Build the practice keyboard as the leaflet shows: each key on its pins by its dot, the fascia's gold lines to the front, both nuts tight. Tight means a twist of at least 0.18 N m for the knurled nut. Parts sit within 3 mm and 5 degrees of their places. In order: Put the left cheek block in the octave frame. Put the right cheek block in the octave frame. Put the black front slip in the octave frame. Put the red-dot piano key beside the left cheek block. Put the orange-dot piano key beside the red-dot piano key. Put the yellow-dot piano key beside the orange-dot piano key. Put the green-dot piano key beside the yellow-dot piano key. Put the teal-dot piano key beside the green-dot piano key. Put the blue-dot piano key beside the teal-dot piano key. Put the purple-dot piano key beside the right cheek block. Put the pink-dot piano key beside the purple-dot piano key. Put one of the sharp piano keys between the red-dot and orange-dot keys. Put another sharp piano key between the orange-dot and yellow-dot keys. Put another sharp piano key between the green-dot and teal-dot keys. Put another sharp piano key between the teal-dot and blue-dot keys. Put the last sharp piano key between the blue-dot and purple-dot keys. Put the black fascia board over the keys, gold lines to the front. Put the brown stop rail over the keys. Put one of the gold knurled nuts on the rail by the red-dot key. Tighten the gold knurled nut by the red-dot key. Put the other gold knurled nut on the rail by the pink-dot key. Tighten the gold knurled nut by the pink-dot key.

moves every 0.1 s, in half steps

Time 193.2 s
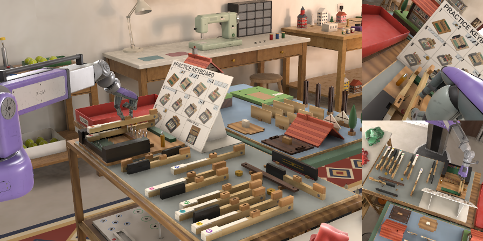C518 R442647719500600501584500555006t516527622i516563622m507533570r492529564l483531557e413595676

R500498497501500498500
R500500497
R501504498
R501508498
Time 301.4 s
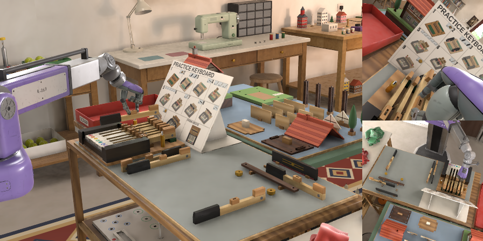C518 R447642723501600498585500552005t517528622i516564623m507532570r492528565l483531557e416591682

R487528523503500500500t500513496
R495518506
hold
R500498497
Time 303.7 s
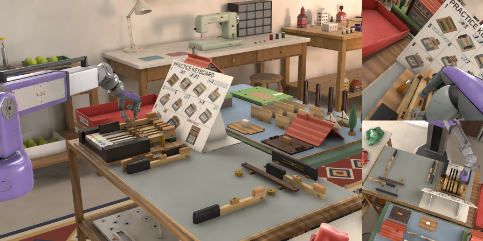C518 R445652726502600499585499552005t516528622i516564623m507532570r492528565l483531557e414599685

R501508498
R501508498
R500508497
R500508497t502513496i501490498
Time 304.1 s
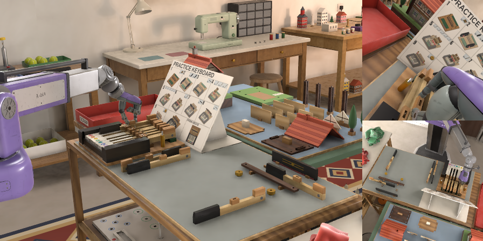C518 R445654726502600499585499552005t516528622i516564623m507532570r492528565l483531557e414601685

R500508497
R500508497
R498508499
R498508499
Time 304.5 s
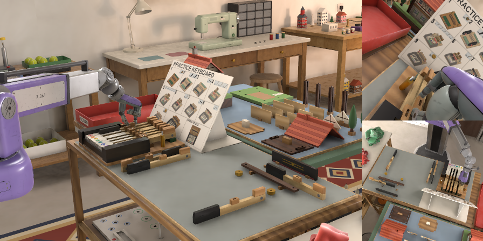C518 R445656726501600499585499552005t516528622i516564622m507532570r492528565l483531557e414603685

R500508497
R501506498
R501502498
hold
hold
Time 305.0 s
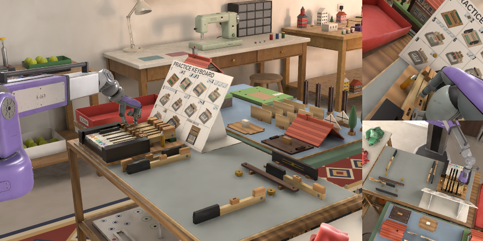C518 R445658726501600499585499552006t516527622i516564623m507532570r492528565l483531556e415604685

Rt501507498i500495499r500500499
Rt500499500i500499500r500499500l500500499
Ri500501500r499500500l499500500
Rr500501500l500500501
Rt500499500i500501500r500501500l500500501
Ri500501500l501500500
Rt500495500i499506500m500500501l501500501
Rt500492500i500510500m500502505r500500505l500500506
Rt500491500i500507500m500502507r500499506l500500505
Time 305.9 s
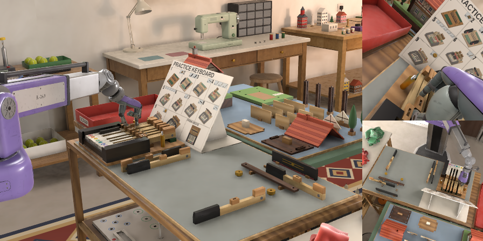C518 R445658726501600499585499552011t516525622i515568623m507533571r492529565l483531557e415604685

Rt500492500m500500509r499502509l500501509
Rt499495500i499500500m500502510l500501505
Rm500502506r500502505
Rm499503505r500501503l500501502
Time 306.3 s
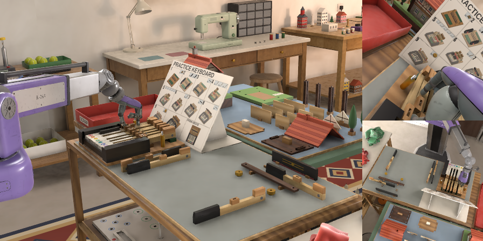C518 R445658726501600499585499552022t515517622i515574623m507535583r491530575l483531565e415604685

Rt499500501m499501503l500501505
hold
Rt499501501m500500502
hold
Rt500501500
R500490497t500502500
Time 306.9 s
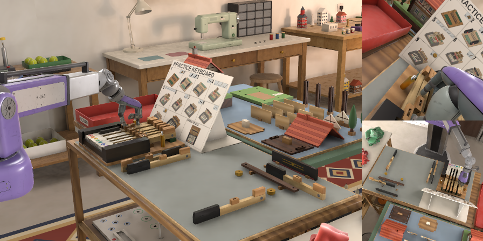C518 R445658726501600499585500552022t515518622i515573623m506536586r491531578l482532570e415604685

R501470496
R510458475i500501500
R528460440
R543470409t500501500
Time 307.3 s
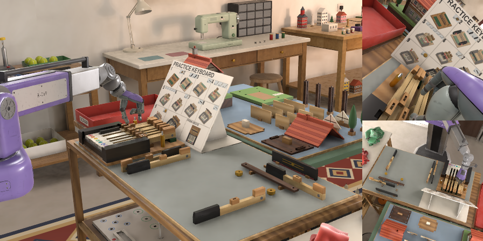C518 R449650718502600499585499552021t515519622i515574623m506536586r491531578l482532570e417598679

R552482390t500502500
R553492383502500501500
R554498382
R554498382499498502500
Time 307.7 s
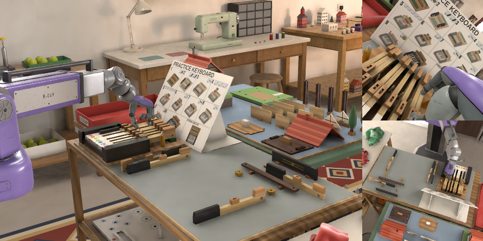C518 R459649696501600500585499552019t515521622i515574623m506536586r491531578l482532570e425596656

R554498384
R553498386
R552500388500500500500
R549502394
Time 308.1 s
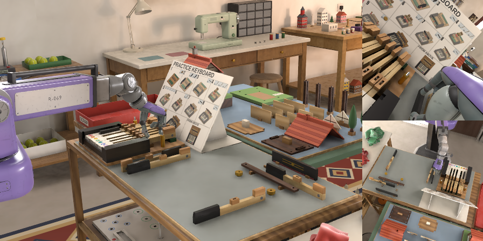C518 R472649669500600500585500553019t515521622i515574623m506536586r491531578l482532570e434596634

R545508403
R533518427
R521528455
R509526479
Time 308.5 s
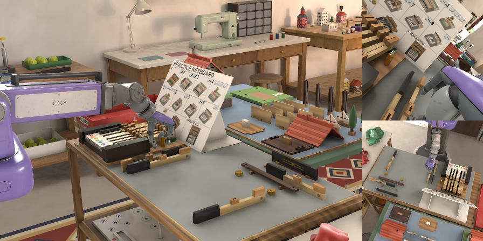C518 R478654656500600500585500553019t515521622i515574623m506536586r491531578l482532570e439599621

R502512494
hold
hold
R500498497
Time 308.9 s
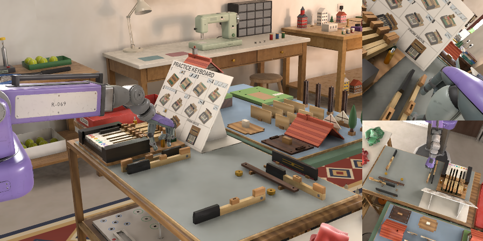C518 R478655656500600500585500553019t515521622i515574623m506536586r491531578l482532570e439600620

R500508497
R500526497
R500538497
R501540498
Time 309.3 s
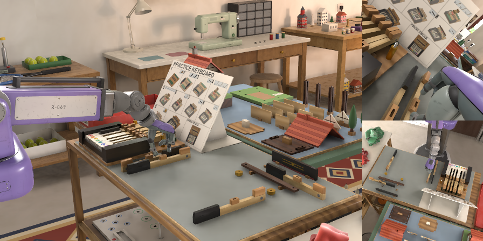C518 R478661656500600500585500553019t515521622i515574623m506536586r491531578l482532570e439604620

R501530498
R500514497
hold
hold
Rt500504500i500496500
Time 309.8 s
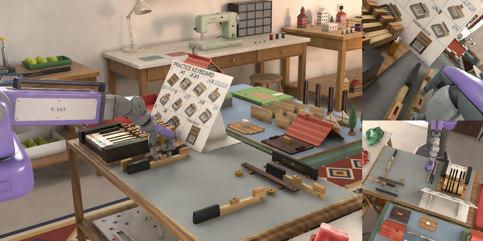C518 R478664656500600500585500553019t515521622i515574623m506536586r491531578l482532570e439608620

Rt500506500i500494500
Ri500494500
Rt500506499i501494499
Rt500505499i501494499
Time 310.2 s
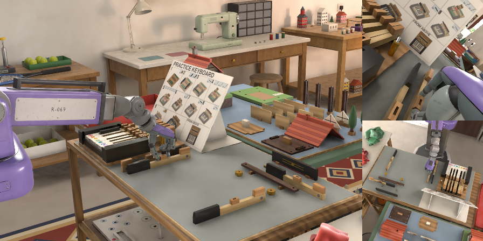C518 R478664656500600500585500553010t515527622i515568623m506536586r491531578l482532570e439608620

Rt500505500
Rt500502499i499500500
Rt500506498i500496500m500499498r500500497l500500499
Rt501511496i501491498m500498496r500499496l501499496
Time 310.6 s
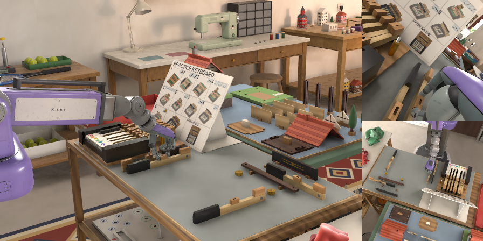C518 R478664656500600500585500553007t515529622i515567623m506536585r491531577l482532569e439608620

Ri502489498m500498496r500499496
Rt501511497i502488498m500498496r500499496l502499496
Rm500498496r500499496l501500496
R500490497m500499496r500499496l501500496
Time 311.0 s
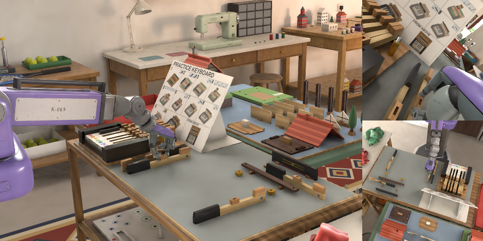C518 R478664656500600500585500553005t515529622i516565623m506533580r492530573l483531563e439608620

R500474497m501499496r500499496l501499496
R501456498t501512496m501499496r500499496l501500496
R501442498m500499496r500499496
R500440497m500499496r500499496l500500498
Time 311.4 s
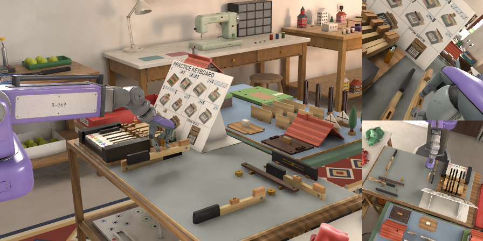C518 R478654656500600500585500553005t515529622i516565623m507532576r492529569l484531559e439601620

R500448497m500499496r500500496l500500498
R498466499
Rm500500497r500500497
R501496498
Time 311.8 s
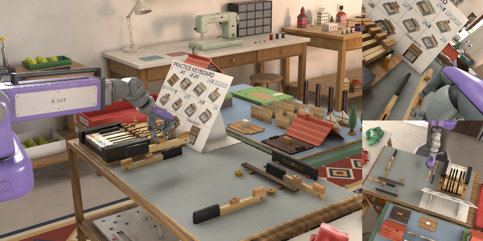C518 R478648656500600500585500553004t515529622i516565623m507532572r492528566l484531556e439595620

Rt502513496m500501498r500500497
hold
R497488500
R494474508
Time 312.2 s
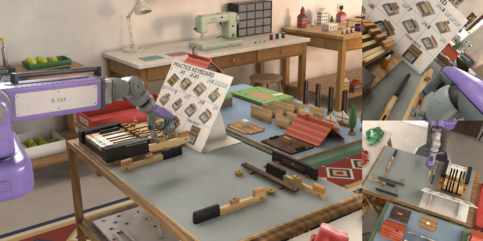C518 R478647656500600500585500553005t515529622i516565623m507532570r492528565l484531556e439595620

R486464527
R473464556
R463472581
R455482597500502500500
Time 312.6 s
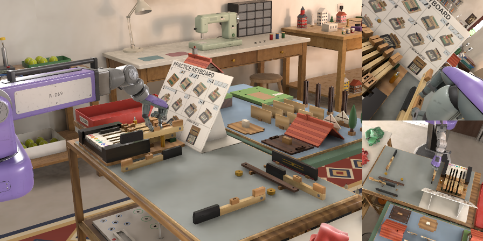C518 R471641670500600499585500553005t516529622i516565623m507532570r492528565l484531556e435590630

R452490605
R450496604
R450498604501500498500
R450498604
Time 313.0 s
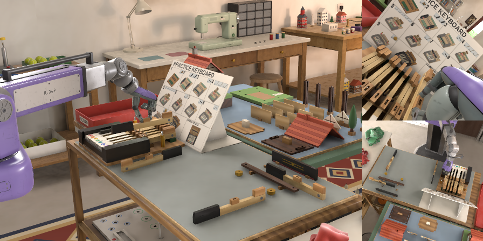C518 R461640693501600499585500552005t516529622i516565623m507532570r492528565l484531556e427589651

R451498602
R455500597503502500500
R458504587
R464510576501500498500
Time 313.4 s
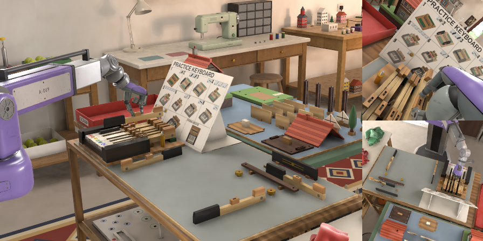C518 R451641713502600499586499551005t516529622i516565623m507532570r492528565l484531556e420590671

R473518556
R485526529
R492522509
R498510499
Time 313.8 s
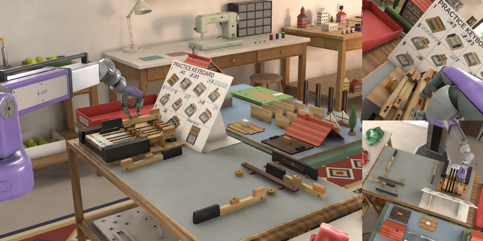C518 R448646720502600499586499551005t516529622i516565623m507532570r492528565l484531556e417594679

R501500498
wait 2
R500498497
hold
R500500497502498501500
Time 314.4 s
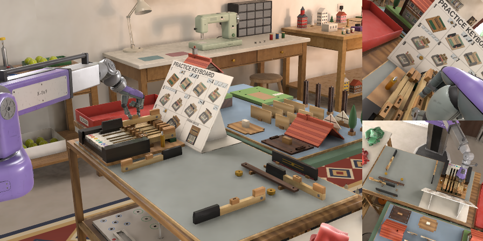C518 R449646720502600499586499551005t516529622i516565623m507532570r492528565l484531556e417595679

hold
R500502497500498500500
R498506499
R498508499
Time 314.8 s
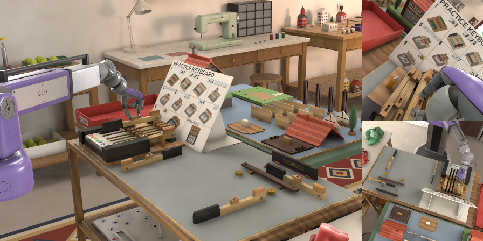C518 R449648720502600500585499553005t516529622i516565623m507532570r492528565l484531556e417595678

R500508497
R500508497
R500510497
R500510497
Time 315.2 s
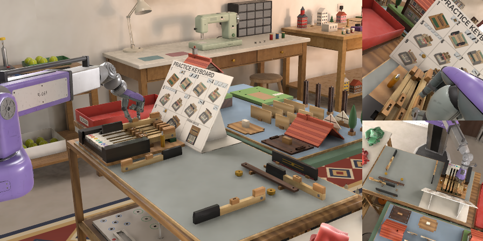C518 R448650720502600500585499552005t516529622i516565623m507532570r492528565l484531556e417597678

R500508497
R501508498
R501508498
R500508497
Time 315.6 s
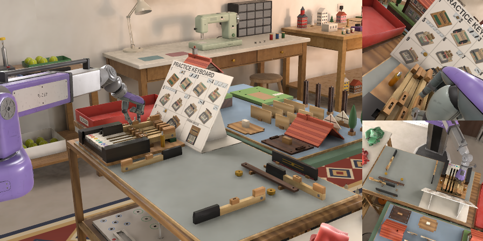C518 R449652720502600500585499553005t516529622i516565623m507532570r492528565l484531556e417600678

R500508497
R498508499
R500508497
R500510497
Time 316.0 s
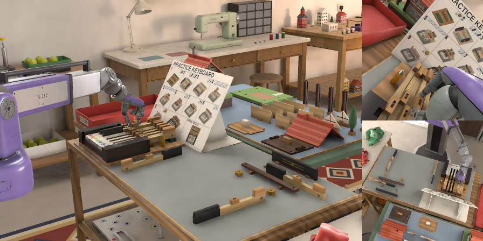C518 R448655720502600500585499553005t516529622i516565623m507532570r492528565l484531556e417602678

R501510498
R501508498
R500508497
R500506497
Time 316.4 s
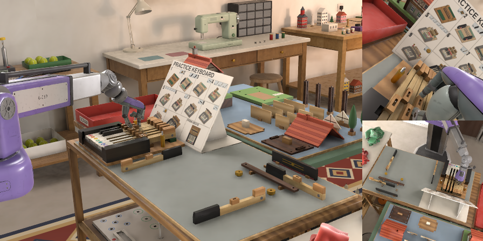C518 R449657720502600500585499552005t516529622i516565623m507532570r492528565l484531556e417604678

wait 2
Rt501506498i500495499r500500499
Rt500499500i500499500r500500499l500500499
Ri500501500r499500500l500500499
Rr499500500l500500501
Rt500499500i500501500r500501500l500500501
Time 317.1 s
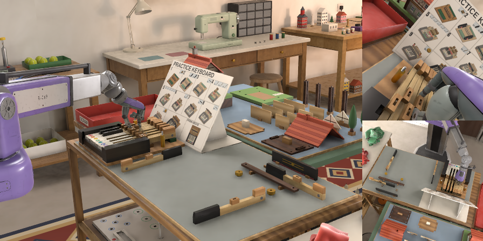C518 R449658720502600500585499552007t516527622i516567623m507532570r492529565l483531556e417604678

Ri500501500r501500500
Rt500495500i500505500m500500501l500500501
Rt500492500i500508500m500502505r500501506l500500506
Rt499491500i499506500m500502507r499501507l500500510
Rt499493500m499502512r499501505l500500507
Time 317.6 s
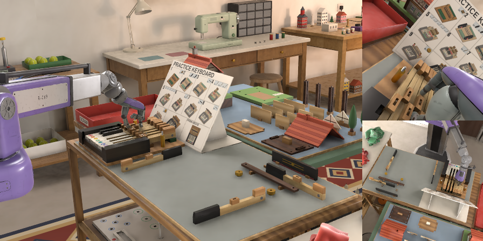C518 R449658720502600500585499552019t515520622i515573623m507534576r492529571l483531563e417604678

Rr500501503l500500506
Rm499502505r500501503l499502506
R500488497m500501503r500501503
R501468496t499500500m500501503r499501503
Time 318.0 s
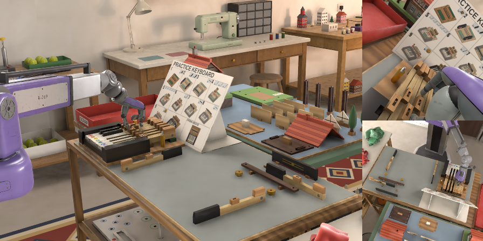C518 R449657720502600500585499552022t515517622i515574623m506536583r492531575l482532568e417603678

R506458474497498500500t500501500i500499500m500501504r499501503l500501503
R517460437494498501500t500504500i500501500l500500502
R526472403494498501500r500500501
R532484387493496499500i500501500l501500501
